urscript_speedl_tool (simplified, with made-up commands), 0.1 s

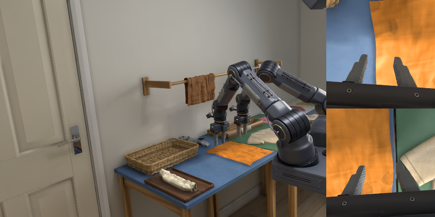R 446 549 1694, -5 100 6, 77 0 64, 53. L 281 548 1566, -5 100 6, 85 1 53, 46. Base. Camera 631, -2 20 98, 100 9 0

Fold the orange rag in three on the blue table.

right: speedl(in_tool([0.157, 0.007, 0.112, 0.00, 0.00, 0.00]), a=5)
right: rq_move(181)
left: speedl(in_tool([0.143, 0.000, 0.113, 0.02, 0.10, -0.30]), a=5)
left: rq_move(180)
set_base([0.000, 0.000, 0.00])
